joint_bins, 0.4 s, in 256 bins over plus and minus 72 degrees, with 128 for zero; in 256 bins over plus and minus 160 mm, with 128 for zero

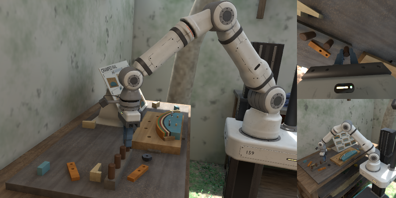R joints 56 38 94 0 48 -1, 382 -480 86, 0 0 -100, -81 -58 0, 19. Torso joints 469. Base. Camera 1165 -223 457, -94 -23 -25, -26 96 7

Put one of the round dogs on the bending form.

128 122 126 128 135 128 1 128 128 128 128
